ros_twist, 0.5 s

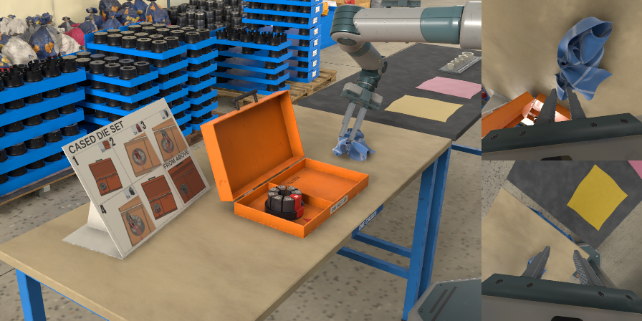R 551 -210 1128, 0 0 -100, -87 -50 0, 60. L 549 145 868, 4 58 -82, -74 -53 -41, 25. Base. Camera -256 1838 1589, 54 -74 -40, -81 -59 0

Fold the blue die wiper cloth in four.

right_twist: {linear: {x: 0.000, y: 0.000, z: 0.000}, angular: {x: 0.00, y: 0.00, z: 0.00}}
right_gripper: {position: 0.060}
left_twist: {linear: {x: 0.006, y: 0.008, z: -0.001}, angular: {x: 0.00, y: 0.01, z: 0.00}}
left_gripper: {position: 0.000}
cmd_vel: {linear: {x: 0.000, y: 0.000}, angular: {z: 0.000}}
